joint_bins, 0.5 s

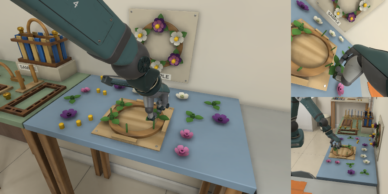R joints 44 10 123 10 -10, 423 -337 77, -6 -8 -99, 81 -59 0, 3, tips 18 34 105, 18 60 108, 7 44 67. Torso joints 487. Base. Camera -1 -280 407, 85 -4 -52, -4 -100 2

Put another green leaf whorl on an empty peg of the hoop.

124 137 127 119 131 3 128 128 128 128 128 128 128 128 128 128 128 128 128
